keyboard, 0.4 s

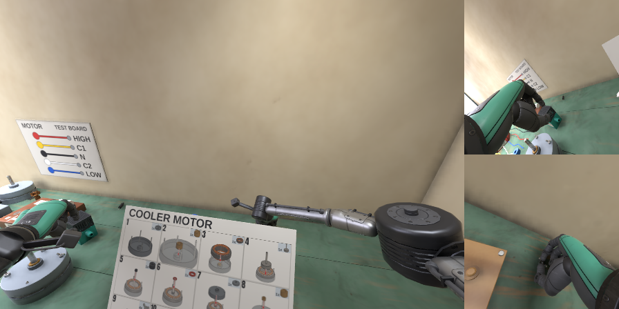R 129 545 525, 0 100 0, 44 0 90, 0, tips 18 35 106, 19 56 108, 7 44 65, -10 41 58, -21 41 52. L -419 338 343, -19 82 53, 28 57 -77, 9, tips 15 -29 125, 15 -63 125, 6 -44 74, -10 -40 66, -21 -39 60. Base. Camera 1368, 0 37 93, 100 -1 0

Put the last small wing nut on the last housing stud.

R> r53 s3 e1 thumb -1 1 0 middle 0 1 -1
